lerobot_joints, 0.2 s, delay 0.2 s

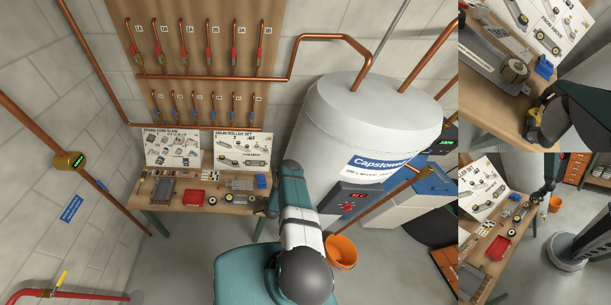R joints 16 97 90 -44 0, 488 -106 -4, 0 0 -100, 96 -27 0, 11, tips 18 29 106, 18 65 108, 6 45 63. Torso joints 936. Camera 18 166 1106, 66 -6 -75, -9 -100 0
{"j1.pos": 15.9, "j2.pos": 97.1, "j3.pos": 89.8, "j4.pos": -44.0, "j5.pos": 0.0, "grip.pos": 12, "thumb_x.pos": 17.5, "thumb_y.pos": 28.6, "thumb_z.pos": 105.9, "index_x.pos": 17.7, "index_y.pos": 64.8, "index_z.pos": 108.0, "middle_x.pos": 6.2, "middle_y.pos": 44.8, "middle_z.pos": 63.0, "t1.pos": 936.3}

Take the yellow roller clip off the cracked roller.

{"j1.pos": 15.9, "j2.pos": 96.0, "j3.pos": 91.2, "j4.pos": -44.3, "j5.pos": -0.1, "grip.pos": 19, "thumb_x.pos": 16.4, "thumb_y.pos": 22.4, "thumb_z.pos": 105.9, "index_x.pos": 16.7, "index_y.pos": 71.5, "index_z.pos": 107.7, "middle_x.pos": 6.2, "middle_y.pos": 44.3, "middle_z.pos": 64.5, "t1.pos": 936.3}
